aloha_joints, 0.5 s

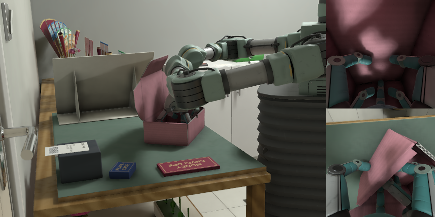R joints 85 25 -89 99 -123 89 138, 515 -25 45, 10 24 -97, -2 97 24, 41, tips 0 -33 135, 24 13 132, -22 13 132. L joints 77 23 -80 97 -138 105 69, 516 43 18, 10 -13 -99, 87 49 2, 75, tips 0 30 133, 25 -15 130, -68 -39 146. Torso joints 242. Base. Camera 91 1405 439, 32 -92 -23, -95 -32 -4
[1.336, 0.395, -1.403, 1.699, -2.414, 1.831, 1.208, 0.53, 0.000, 0.030, 0.133, 0.025, -0.015, 0.130, -0.068, -0.039, 0.146, 1.486, 0.431, -1.552, 1.726, -2.144, 1.553, 2.409, 0.29, 0.000, -0.033, 0.135, 0.024, 0.013, 0.132, -0.022, 0.013, 0.132, 0.242, 0.000, 0.000, 0.000]

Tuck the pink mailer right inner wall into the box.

[1.326, 0.384, -1.412, 1.683, -2.422, 1.820, 1.206, 0.57, 0.000, 0.031, 0.133, 0.026, -0.015, 0.133, -0.072, -0.041, 0.145, 1.488, 0.432, -1.547, 1.714, -2.134, 1.552, 2.394, 0.31, 0.000, -0.029, 0.131, 0.027, 0.016, 0.133, -0.027, 0.015, 0.133, 0.242, 0.000, 0.000, 0.000]
